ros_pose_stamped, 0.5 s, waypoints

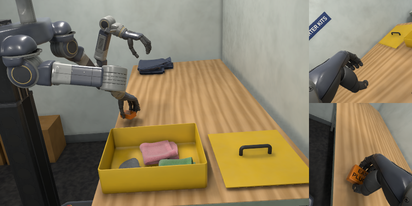R 353 179 47, 0 0 -100, 53 85 0, 46, tips 15 15 124, 21 76 125, 4 77 125, -13 76 121, -27 91 109. L 449 286 329, 33 -8 -94, -91 24 -34, 46, tips 15 -16 124, 21 -77 126, 4 -78 126, -13 -78 121, -28 -80 109. Base. Camera 561 -1159 639, -5 93 -38, 100 2 -8
right_pose: {position: {x: 0.3529, y: 0.1794, z: 0.0467}, orientation: {x: -0.274, y: -0.962, z: 0.000, w: 0.001}}
right_gripper: {position: 0.0464}
right_thumb: {thumb_x: 0.0153, thumb_y: 0.0149, thumb_z: 0.1242}
right_index: {index_x: 0.0212, index_y: 0.0761, index_z: 0.1251}
right_middle: {middle_x: 0.0041, middle_y: 0.0766, middle_z: 0.1249}
right_ring: {ring_x: -0.0127, ring_y: 0.0758, ring_z: 0.1213}
right_little: {little_x: -0.0274, little_y: 0.0907, little_z: 0.1087}
left_pose: {position: {x: 0.4489, y: 0.2865, z: 0.3294}, orientation: {x: -0.602, y: 0.780, z: -0.135, w: 0.104}}
left_gripper: {position: 0.0457}
left_thumb: {thumb_x: 0.0145, thumb_y: -0.0165, thumb_z: 0.1241}
left_index: {index_x: 0.0215, index_y: -0.0767, index_z: 0.1255}
left_middle: {middle_x: 0.0041, middle_y: -0.0777, middle_z: 0.1255}
left_ring: {ring_x: -0.0129, ring_y: -0.0779, ring_z: 0.1215}
left_little: {little_x: -0.0277, little_y: -0.0800, little_z: 0.1095}
base: {forward: 0.0000, left: 0.0000, turn_left: 0.000}

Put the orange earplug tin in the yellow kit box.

right_pose: {position: {x: 0.3536, y: 0.1724, z: 0.0953}, orientation: {x: -0.255, y: -0.967, z: 0.001, w: 0.001}}
right_gripper: {position: 0.0316}
right_thumb: {thumb_x: 0.0147, thumb_y: 0.0228, thumb_z: 0.1233}
right_index: {index_x: 0.0212, index_y: 0.0718, index_z: 0.1245}
right_middle: {middle_x: 0.0036, middle_y: 0.0753, middle_z: 0.1243}
right_ring: {ring_x: -0.0124, ring_y: 0.0732, ring_z: 0.1212}
right_little: {little_x: -0.0272, little_y: 0.0908, little_z: 0.1088}
left_pose: {position: {x: 0.4490, y: 0.2866, z: 0.3293}, orientation: {x: -0.602, y: 0.780, z: -0.135, w: 0.105}}
left_gripper: {position: 0.0459}
left_thumb: {thumb_x: 0.0147, thumb_y: -0.0163, thumb_z: 0.1241}
left_index: {index_x: 0.0214, index_y: -0.0761, index_z: 0.1255}
left_ring: {ring_x: -0.0128, ring_y: -0.0781, ring_z: 0.1215}
left_little: {little_x: -0.0276, little_y: -0.0802, little_z: 0.1095}
base: {forward: -0.0001, left: 0.0002, turn_left: 0.000}
